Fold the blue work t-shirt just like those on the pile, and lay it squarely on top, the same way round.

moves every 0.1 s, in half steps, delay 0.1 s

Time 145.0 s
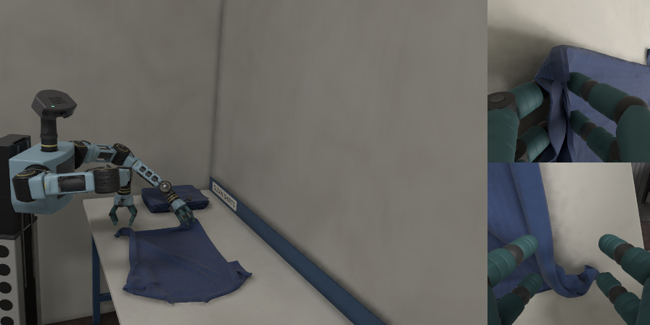C516 R384707696500600500401499487047t519469631i519532631m481532632r481468631e387633621 L454726749566561456525427436000t519504631i519489633m481493632r481505631e351656790

R521526520500480500500i500499500m500498500
R521526520500480500500
R521526520500480500500i500501500r500499500
R523526519502480499500
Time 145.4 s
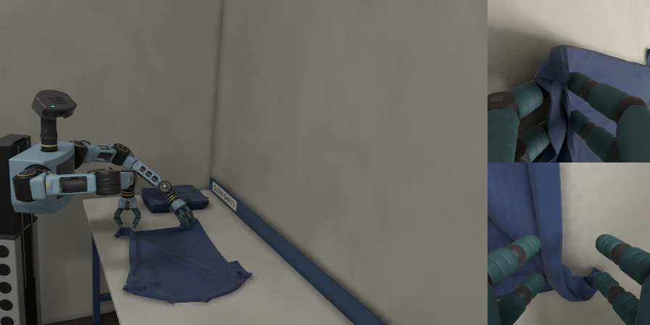C516 R388711699500600499403499477043t519470631i519529631m481530631r481470631e387637625 L454726749566561456525427436000t519504631i519489633m481493632r481505631e351656790

R523526519502480499500
R520524518502482499500
R513518512
hold
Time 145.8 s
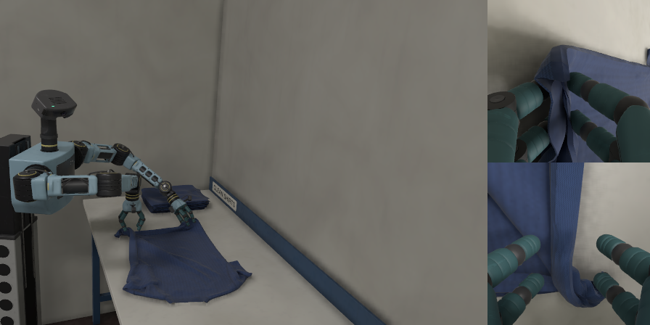C516 R392716702499600500406499466044t519470631i519530631m481530631r481470631e386640629 L454726749566561456525427436000t519504631i519489633m481493632r481505631e351656790

R501504502501496497500 L497498497
R499500498
hold
R499498498500500500500
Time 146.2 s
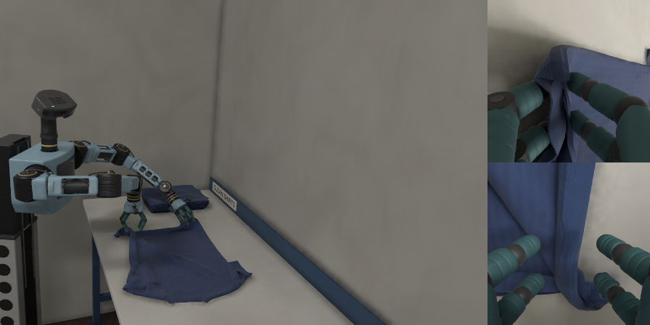C516 R393717703500600500407500463044t519470631i519530631m481530631r481470631e386641630 L453726749566561456525427436000t519504631i519489633m481493632r481505631e351656790

hold
hold
hold
R499508498t500505500i500495500m500494500r500505500
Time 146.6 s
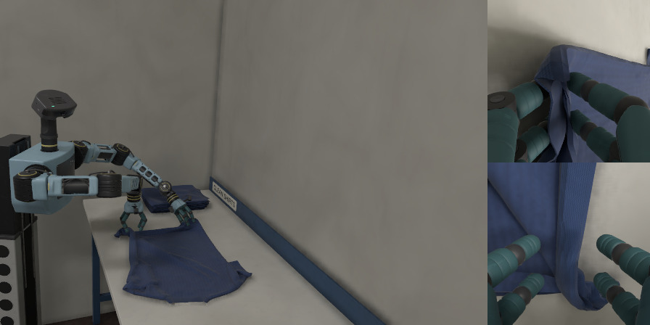C516 R393717704500600500407500463044t519470631i519530631m481530631r481470631e386641630 L453726749566561456525427436000t519504631i519489633m481493632r481505631e351656790

R500518500
R501526502t500505500i500495500m500494500r500505500
R500528504t500505500i500495500m500496500r500505500
R500528504t500507499i500491498m500490498r500509498
